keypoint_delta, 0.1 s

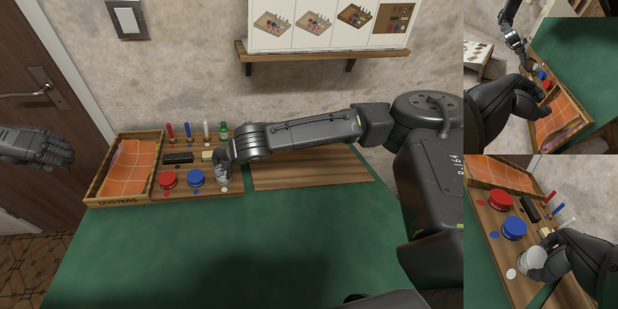R -24 431 348, 0 100 -1, -56 1 83, 44, tips 14 13 104, 18 70 105, 3 70 105, -11 64 102, -24 65 92. L -373 299 253, -4 96 28, -99 -1 -11, 19, tips 16 -28 105, 18 -60 105, 3 -60 105, -10 -61 102, -23 -62 92. Base. Head -12 46. Camera 1300, 0 72 69, 100 0 0

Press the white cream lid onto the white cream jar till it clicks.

R501501501492499512508499487t500526493i498484498m500487497r500500500l500500500 L500500500504500501495500500t500500500i500500500m500500500r500500500l500500500
